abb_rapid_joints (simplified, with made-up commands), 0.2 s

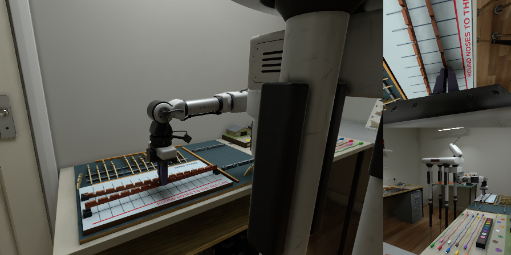R joints 47 95 -89 135 -86 87 -5, 560 119 67, 0 0 -100, -100 -5 0, 6. Torso joints 644. Base. Camera -5 346 388, 84 -49 -24, -51 -86 0
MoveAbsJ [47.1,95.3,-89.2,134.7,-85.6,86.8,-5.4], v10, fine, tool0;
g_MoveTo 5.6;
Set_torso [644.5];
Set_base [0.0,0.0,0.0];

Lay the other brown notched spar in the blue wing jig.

MoveAbsJ [47.3,95.0,-89.8,135.1,-86.7,86.3,-5.1], v20, fine, tool0;
g_MoveTo 0.0;
